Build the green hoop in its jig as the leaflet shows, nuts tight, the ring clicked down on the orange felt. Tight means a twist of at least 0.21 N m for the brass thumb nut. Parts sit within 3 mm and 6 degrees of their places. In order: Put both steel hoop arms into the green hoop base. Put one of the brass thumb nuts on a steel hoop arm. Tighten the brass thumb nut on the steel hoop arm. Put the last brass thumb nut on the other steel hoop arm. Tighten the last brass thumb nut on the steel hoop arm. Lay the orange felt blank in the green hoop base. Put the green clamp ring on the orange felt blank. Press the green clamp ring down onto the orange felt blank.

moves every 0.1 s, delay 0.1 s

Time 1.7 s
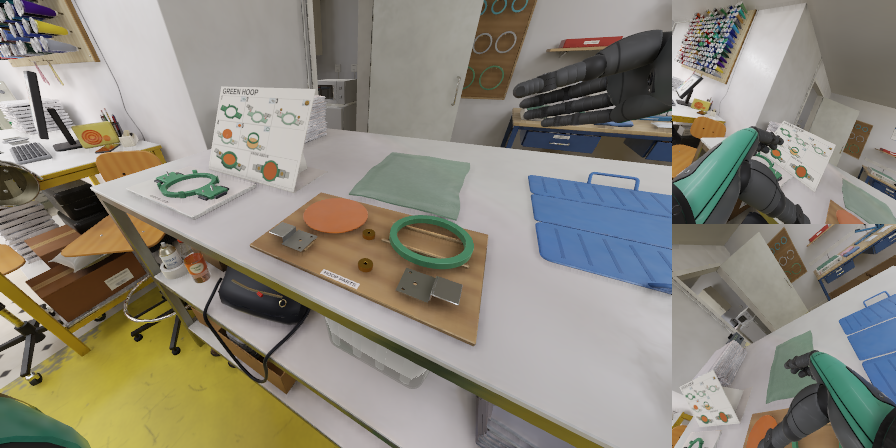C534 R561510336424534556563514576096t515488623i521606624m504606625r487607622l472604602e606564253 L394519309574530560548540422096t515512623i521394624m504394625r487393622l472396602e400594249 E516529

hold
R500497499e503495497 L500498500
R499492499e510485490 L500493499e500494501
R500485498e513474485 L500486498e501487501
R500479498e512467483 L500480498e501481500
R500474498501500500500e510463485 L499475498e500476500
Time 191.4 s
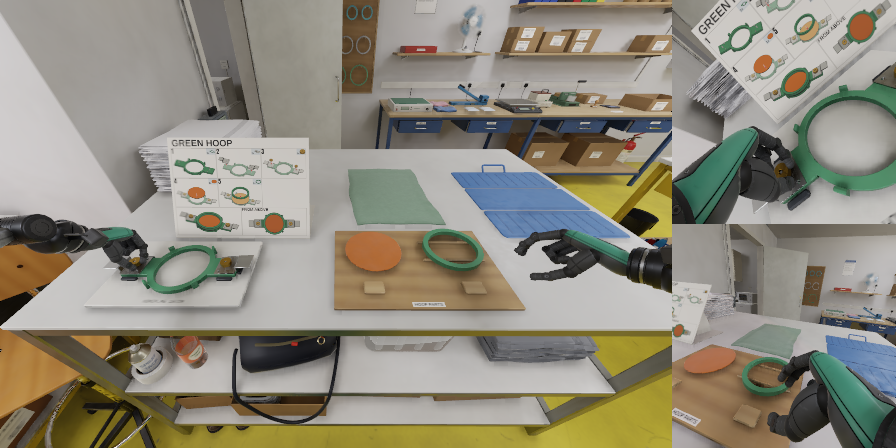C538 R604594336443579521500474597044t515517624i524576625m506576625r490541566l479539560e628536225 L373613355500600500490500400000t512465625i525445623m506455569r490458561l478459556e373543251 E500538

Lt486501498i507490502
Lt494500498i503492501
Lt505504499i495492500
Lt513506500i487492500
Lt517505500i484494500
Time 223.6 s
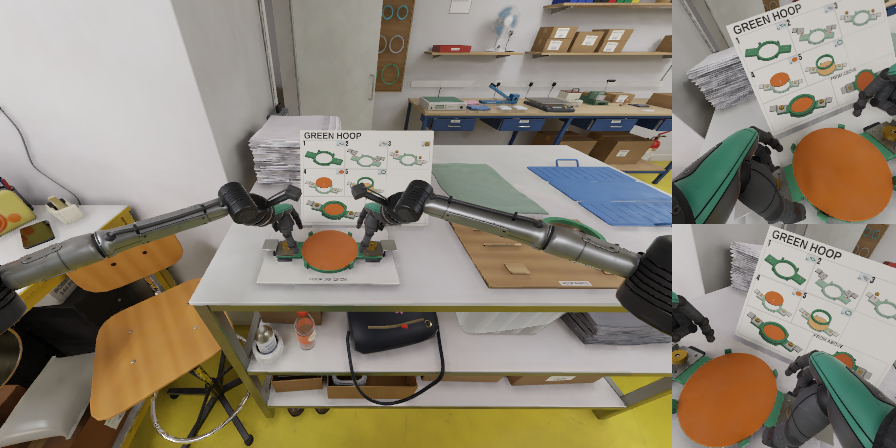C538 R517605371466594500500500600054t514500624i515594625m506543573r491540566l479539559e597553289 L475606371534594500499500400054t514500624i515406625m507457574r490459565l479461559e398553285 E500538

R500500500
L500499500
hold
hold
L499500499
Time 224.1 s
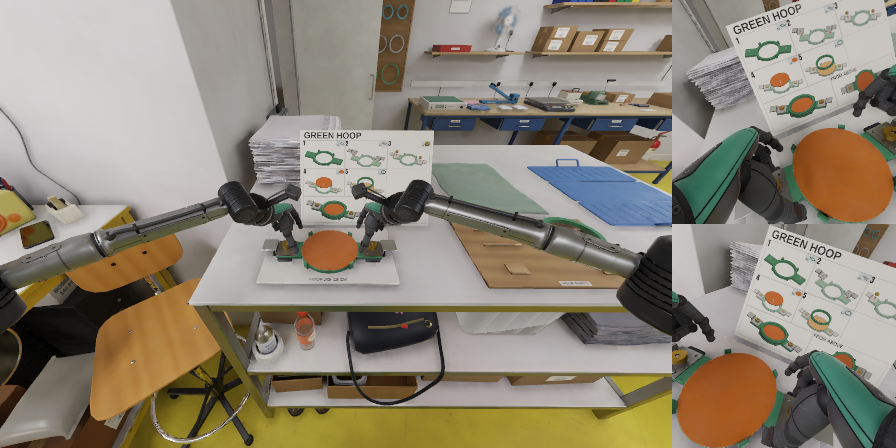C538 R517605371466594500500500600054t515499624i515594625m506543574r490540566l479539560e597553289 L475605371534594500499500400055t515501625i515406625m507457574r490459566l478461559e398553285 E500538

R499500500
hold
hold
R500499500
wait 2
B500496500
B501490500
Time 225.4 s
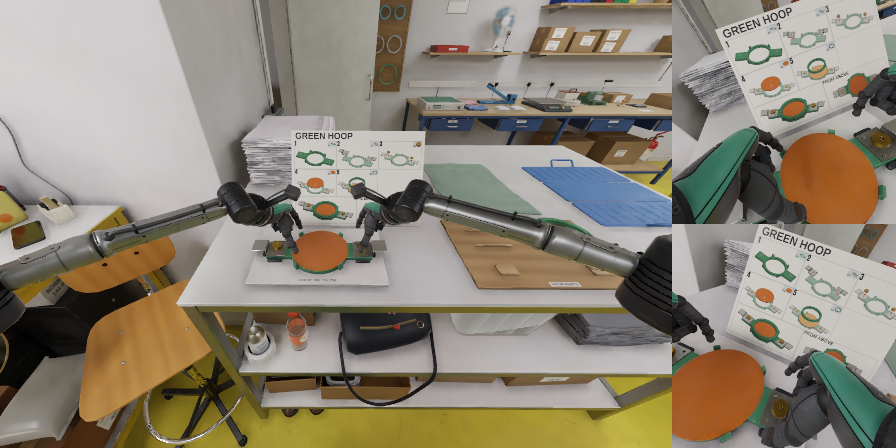C538 R517605371466594500500500600054t515499624i515594625m506543574r490540566l479539560e597553289 L475605370534594500499500400055t515501625i515406625m507457574r490459566l478461559e398553285 E500538

B504460500
B504456500
B504452500
B505448501
B505444501
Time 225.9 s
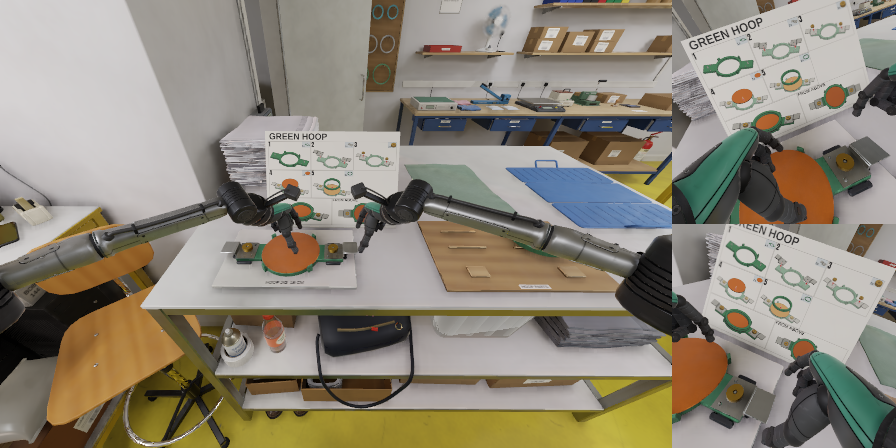C538 R517605371466594500500500600054t515499624i515594625m506543574r490540566l479539560e597553289 L475605370534594500499500400055t515501625i515406625m507457574r490459566l478461559e398553285 E500538

B505441500
B505438500
B506436500
B506434500
B506432500
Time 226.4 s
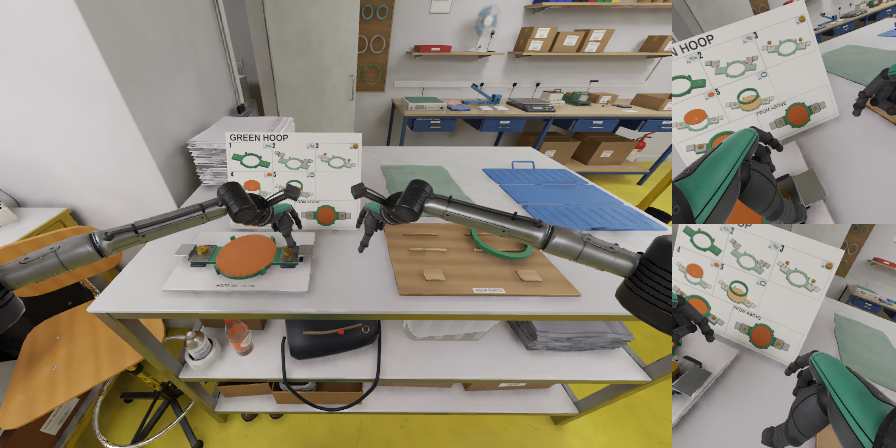C538 R517605371466594500500500600054t515499624i515594625m506543574r490540566l479539560e597553289 L475605370534594500499500400055t515501625i515406625m507457574r490459566l478461559e398553285 E500538

B506431501
B506431500
B506431500
B506430500
B507431501
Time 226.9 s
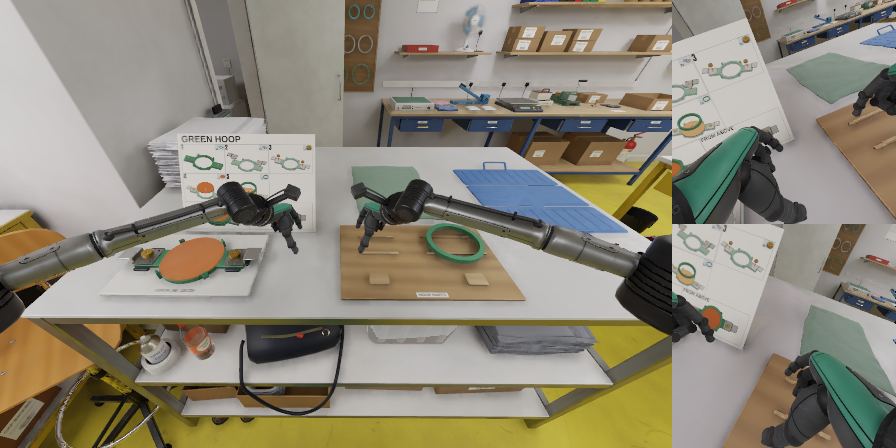C538 R517605371466594500500500600054t515499624i515594625m506543574r490540566l479539560e597553289 L475605370534594500499500400055t515501625i515406625m507457574r490459566l478461559e397553285 E500538

B507432500
B506434500
B505435500
B505438500
B505440500
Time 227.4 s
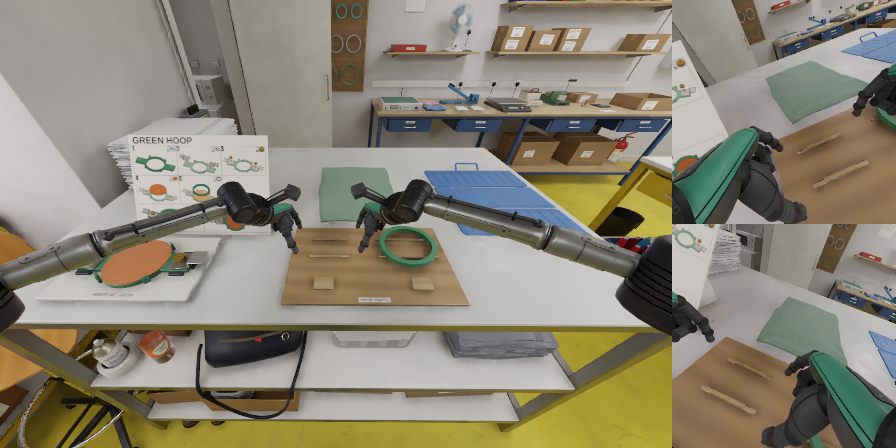C538 R517605371466594500500500600054t515499624i515594625m506543574r490540566l479539560e597553289 L475605370534594500499500400055t515501625i515406625m507457574r490459566l478461559e397553285 E500538

B505444500
B505447501
B505451500
B504454500
B504458500
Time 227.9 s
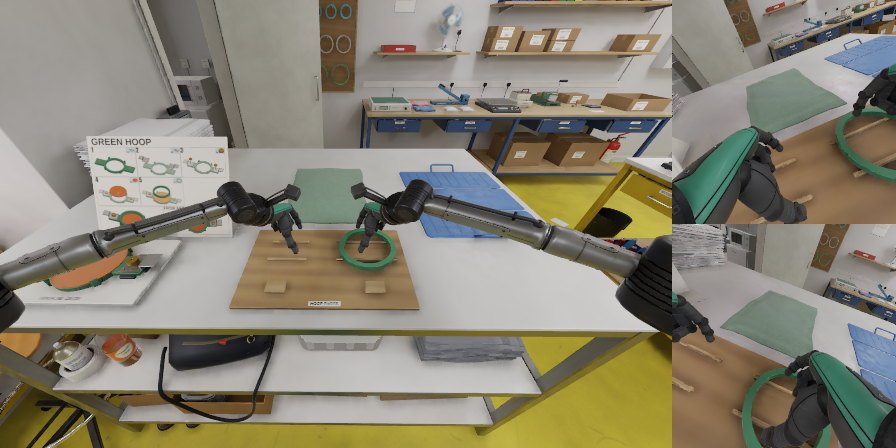C538 R517605371465594500500500600054t515499624i515594625m506543574r490540566l479539560e597553289 L475605370534594500499500400055t515501625i515406625m507457574r490459566l478461559e397553285 E500538

B503463501
B503468500
B502473500
B502478500
B501484500
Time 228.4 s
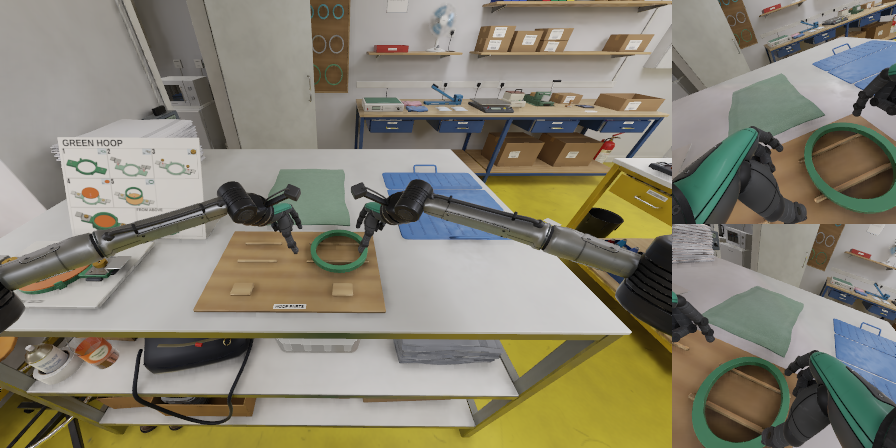C538 R517605371465594500500500600054t515499624i515594625m506543574r490540566l479539560e596553289 L475605370534594500499500400055t515501625i515406625m507457574r490459566l478461559e397553285 E500538

B501489500
B501494500
hold
hold
hold
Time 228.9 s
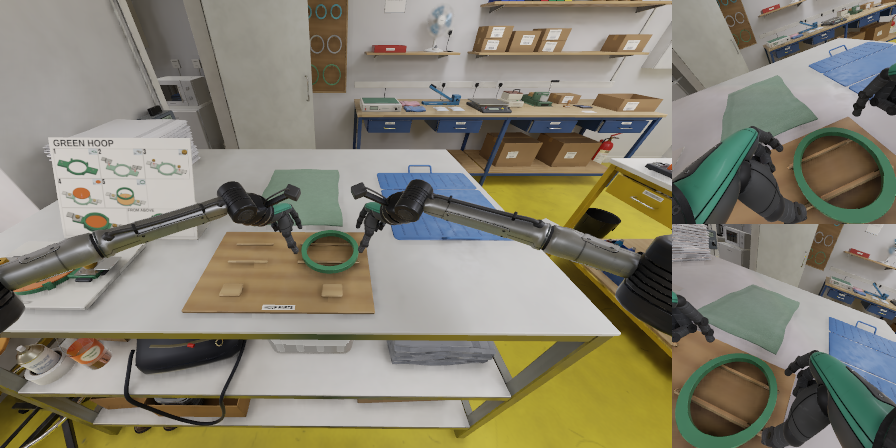C538 R517605371465594500500500600054t515499624i515594625m506543574r490540566l479539560e597553289 L475605370534594500499500400055t515501625i515406625m507457574r490459566l478461559e397553285 E500538

hold
hold
R501501500t500501500i500498500 L501501500i500501500
R501507499t500502500i500497500 L502507499t500499500i500502500
R502514498m500500499r500500499l500500499 L504513499l501500499
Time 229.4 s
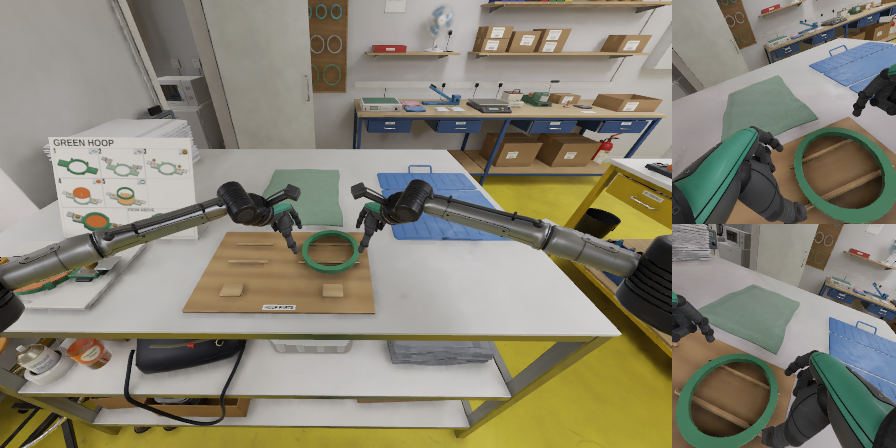C538 R517605371466594500500500600054t515499624i515594625m506543574r490540566l479539560e597553289 L475605371534594500499500400055t515501625i515406625m507457574r490459566l478461559e397553285 E500538

R503518498t500502500i500497500m499500500r499500500l500500499 L504516498t500498500i500502500l501500500
R503517498500501500500i500500501m500500501l500500501 L504516498t500499500i500502500
R501516499i500501500m500500501r500500501l500500501 L503515499t500499500i500502500r500500499
R499513499i500501500 L503513500r500501500
R496510499 L503509500t500499500i500499500
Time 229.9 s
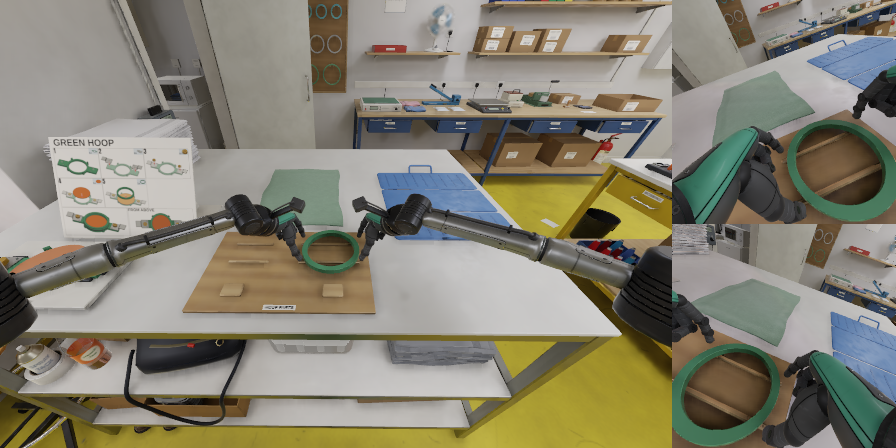C538 R518613370466594500501500600051t515502624i515591626m506543575r490540566l479539560e597556288 L477613370534594500499500400052t515499625i515409625m507457574r490459566l479461559e399557285 E500538

R495505500 L504505500t500499500i500499500
R496502500 L503502500
L502501499
hold
hold
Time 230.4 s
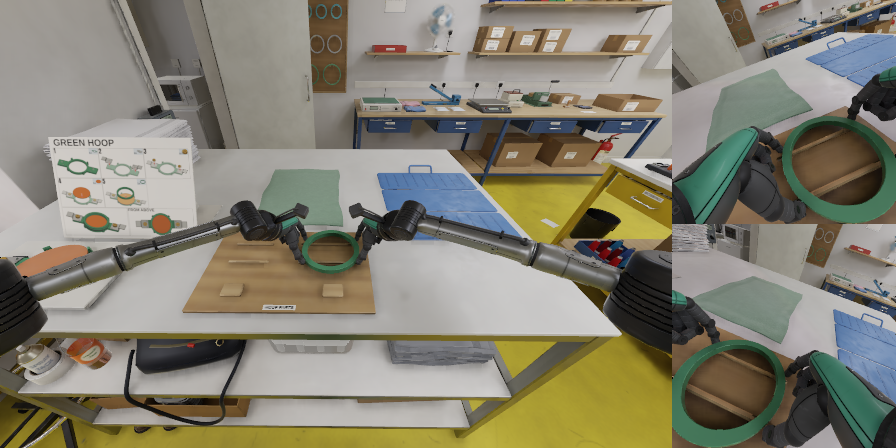C538 R516616370466594500501500600051t515502624i515591625m506543575r490540566l479539560e596558288 L478616370534594500499500400051t515498625i515409625m507457574r490460566l479461559e401558286 E500538

hold
Li500501500
L500500500
R501499501
L501500500
hold
L500500500
hold
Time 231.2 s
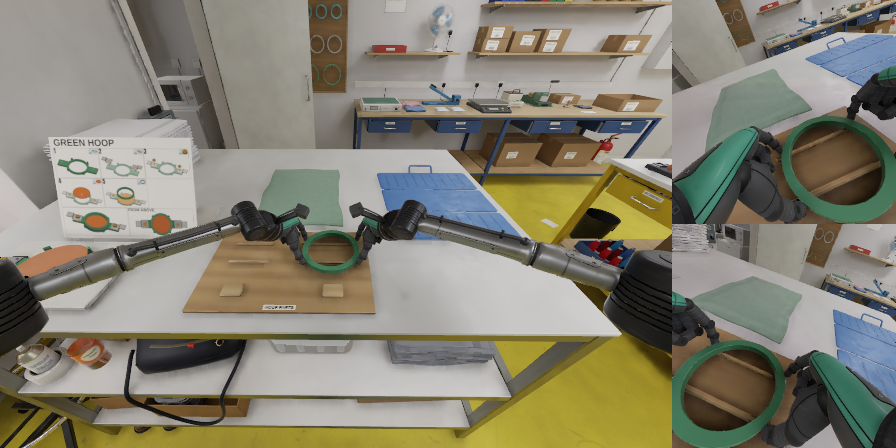C538 R517616370466594500501500600051t515502624i515591625m506543575r490540566l479539560e596558288 L479616370534594500499500400051t515498625i515409625m507457574r490460566l479461559e401558286 E500538

R498500499 L501500500
R495500499 L503500501
R494501499 L505500501
R495500499 L505499500
R495500499t502501500
Ri501499500 Lt503498500i502500501
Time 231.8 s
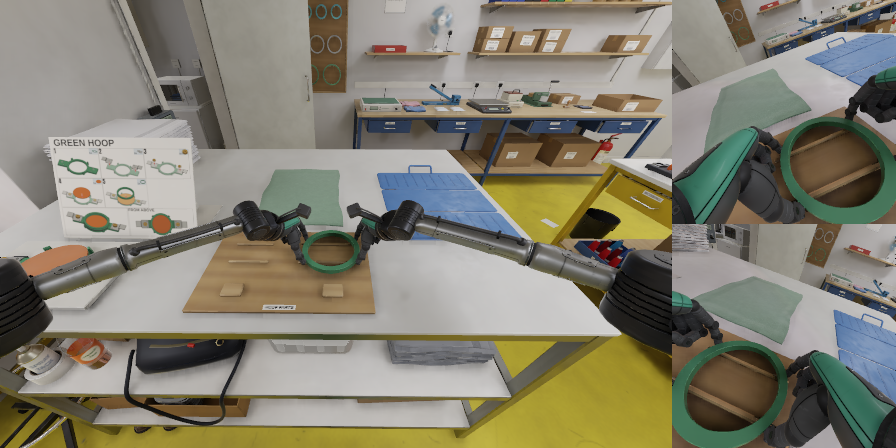C538 R515616370466594500501500600051t513502624i514592625m506543575r490540566l479539560e595558289 L479616370534594500499500400051t513499624i514409625m507457574r490460566l479461559e401558286 E500538

Rt504501500
Rt505501501 Lt504498500
Ri502498501
R497497499t505501501 L504496500t505499500i503501500
R497490499t506501501i503498501 L504490499
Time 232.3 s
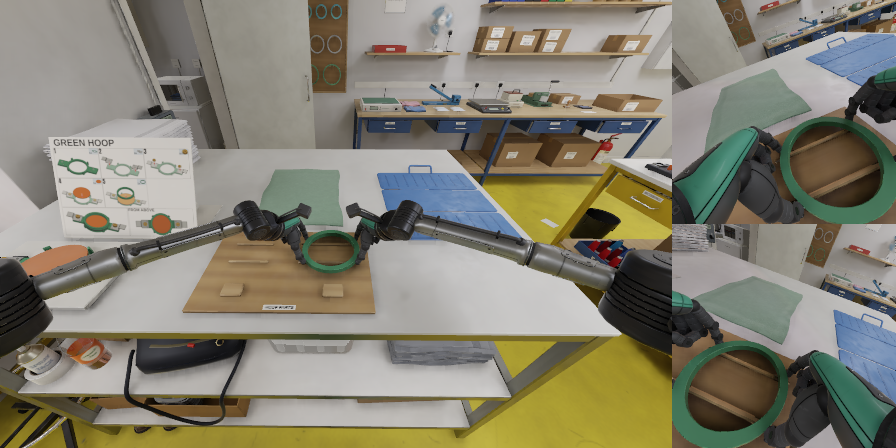C538 R515616370466594501501500600051t513502624i514592625m506543575r490540566l479539560e595558289 L479616370534594500499500400051t513498624i514408626m507457574r490460566l479461559e401558286 E500538

R496483499t504501500 L504483499
R496479499t502501500i501498500m500500499r500500499l500500499 L504479499t506499501
R496479499m500500498 L504478499i502502501
R497481499i501499500r500500498 L504481499
R497486499i502498500l501500499 L503486499t506498501
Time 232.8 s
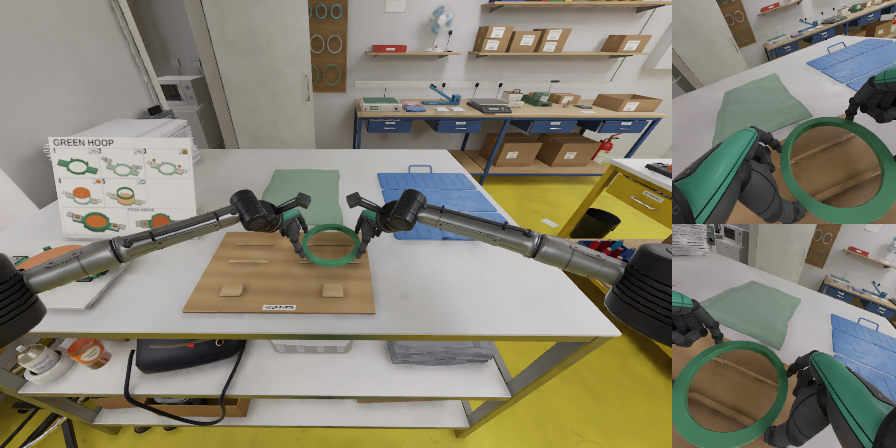C538 R515609370466594501502500600051t512502624i513592625m506543574r490540566l478539559e596555289 L479609370534594500500500400051t513498624i515408625m507457574r490460566l479461559e401556286 E500538

Lt504498500
Lt502498500i501501500
L504498500t501499500m500500499r500499499l500500499
Rt503502500i502498501 Li500501500
Lt502498500 B500501500
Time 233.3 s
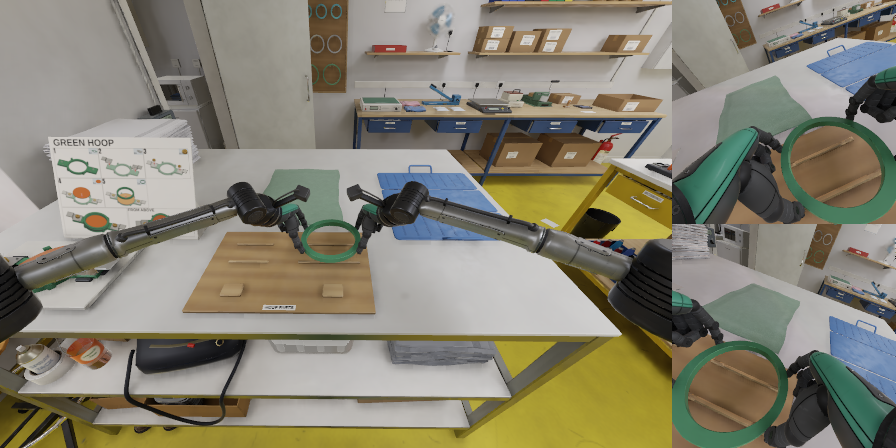C538 R515606370466594500502500600051t512502624i513592625m506543573r490540564l479539558e596554289 L479606370534594500499500400051t513498624i515408626m507457574r490460566l479461559e400555286 E500538

B500504500
B499508500
B499512500
B499516500
B498521500
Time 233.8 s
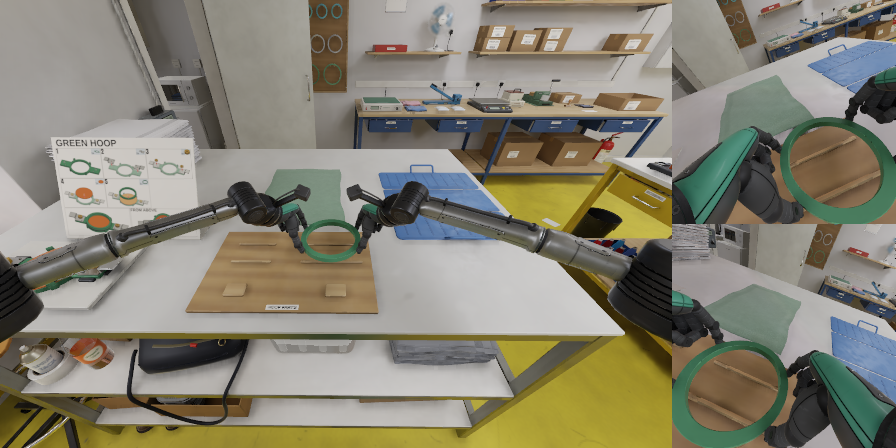C538 R515606370466594500502500600050t512502624i513592625m506543573r490540564l479539558e595554289 L479606370533594500499500400051t512498624i514408625m507457573r491459565l479461559e400555286 E500538

B498525499
B498529499
B498532500
B497536500
B496540499
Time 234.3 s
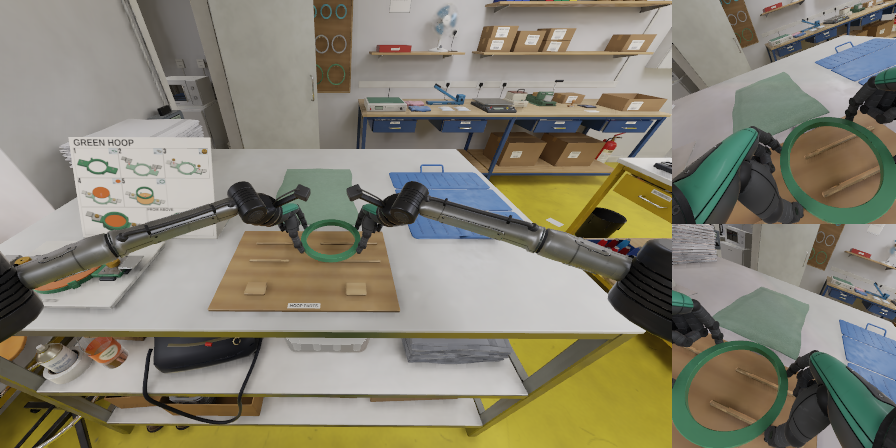C538 R515606370466594500502500600050t512502624i513592625m506543573r490540564l479539558e596554289 L479606370534594500500500400051t512498624i514408625m507457573r491459565l479461559e400555286 E500538

B496544499
B496547500
B496549500
B496552499
B496554499
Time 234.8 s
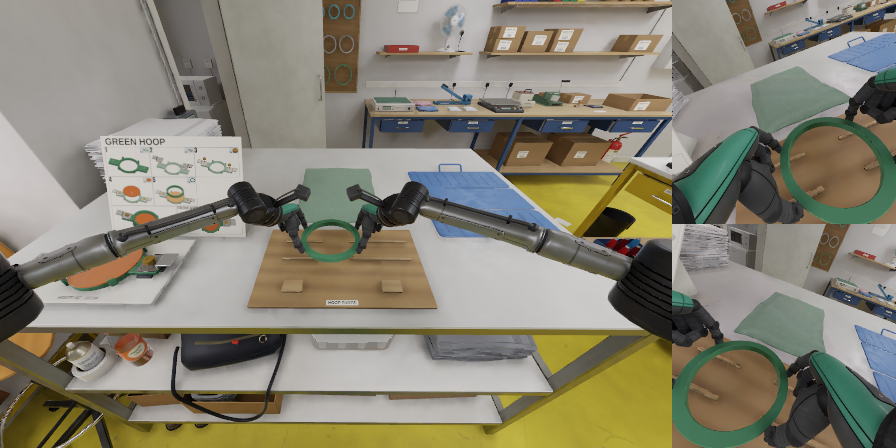C538 R515606370466594500502500600050t512502624i513592625m506543573r490540564l479539558e596554289 L479606370534594500500500400051t512498624i514408625m507457573r491459565l479461559e400555287 E500538

B495556499
B495558500
B495560499
B495561499
B495562499
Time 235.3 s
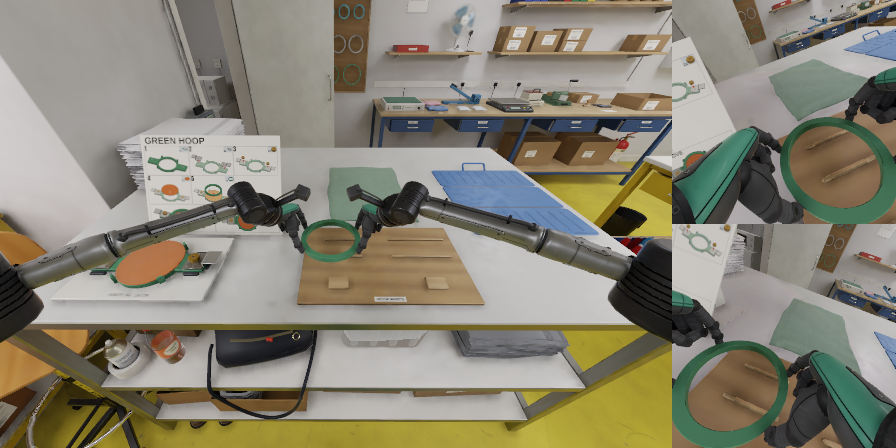C538 R515606370466594500502500600050t512502624i513592625m506543573r490540564l479539558e596554289 L479605370534594500499500400051t512498624i514408625m507457573r491459565l479461559e400555287 E500538

B495562500
B495562499
B495563499
B495563499
B495562500
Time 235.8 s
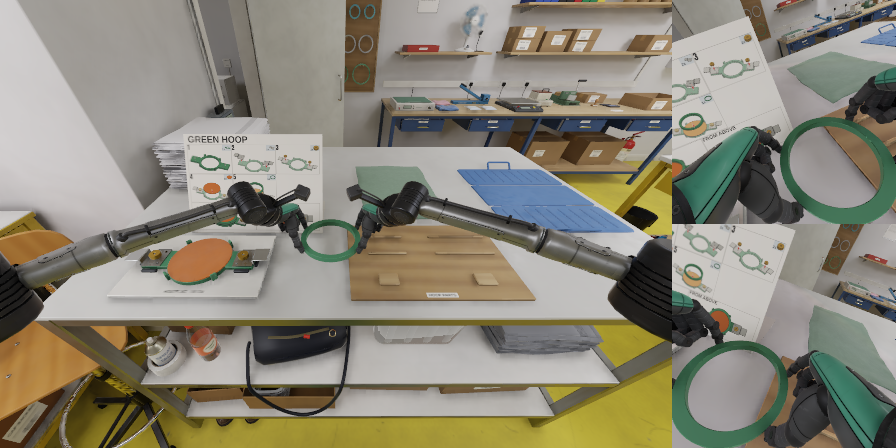C538 R515606370466594500502500600050t512502624i513592625m506543573r490540564l479539558e596554289 L479606370534594500500500400051t512498624i514408625m507457573r491459565l479461559e400555286 E500538

B495561499
B495560499
B495558499
B495556500
B496555499
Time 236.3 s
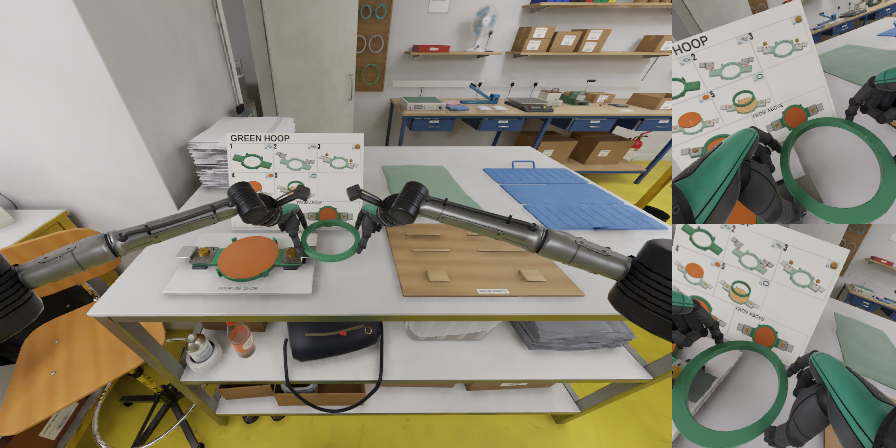C538 R515606370466594500502500600050t512502624i513592625m506543573r490540564l479539558e596554289 L480606370534594500500500400051t512498624i514408625m507457573r491459565l479461559e401555286 E500538

B496552499
B496550499
B496547500
B497544500
B497540500
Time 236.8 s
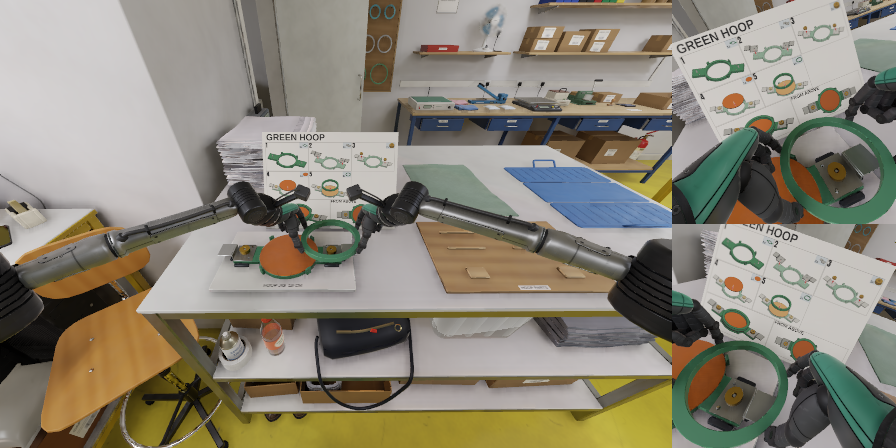C538 R515606370466594500502500600050t512502624i513592625m506543573r490540564l479539558e596554289 L480606370534594500500500400051t512498624i514408625m507457573r491459565l479461559e401555286 E500538

B497537499
B497533499
B497529500
B498526500
B498522500
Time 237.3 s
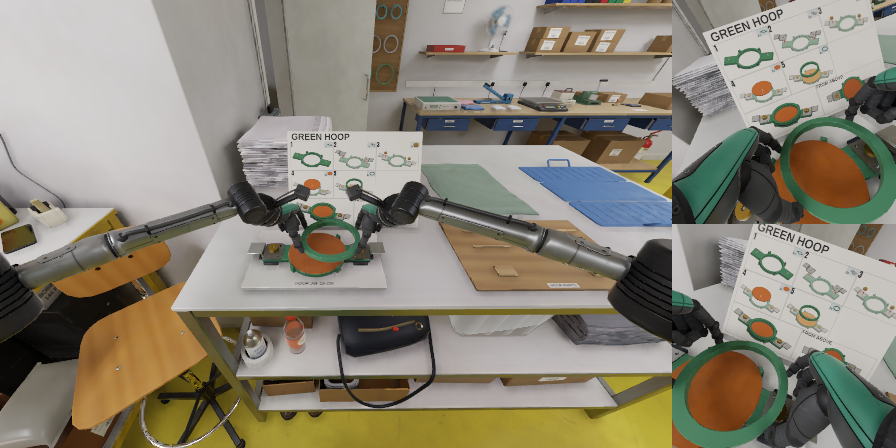C538 R515606370466594500502500600050t512502624i513592625m506543573r490540564l479539558e597554289 L480606370534594500500500400051t512498624i514408625m507457573r491459565l479461559e401555286 E500538

B499517500
B499513500
B499509499
hold
hold
